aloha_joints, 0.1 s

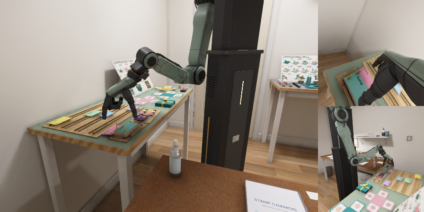R joints -105 7 107 -22 -83 35, 3 519 80, 0 0 -100, 39 92 0, 75, tips 20 -8 149, 19 119 149, 8 52 89, -13 49 79. Torso joints 695. Base. Camera -705 721 342, 84 -46 -30, -49 -87 -1
[-1.833, 0.116, 1.863, -0.383, -1.456, 0.604, 0.65, 0.020, -0.008, 0.149, 0.019, 0.119, 0.149, 0.008, 0.052, 0.089, -0.013, 0.049, 0.079, 0.695, 0.000, 0.000, 0.000]

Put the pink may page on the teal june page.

[-1.752, 0.100, 1.880, -0.219, -1.367, 0.341, 0.65, 0.020, -0.008, 0.149, 0.019, 0.120, 0.149, 0.007, 0.053, 0.090, -0.013, 0.049, 0.080, 0.695, 0.000, 0.000, 0.000]
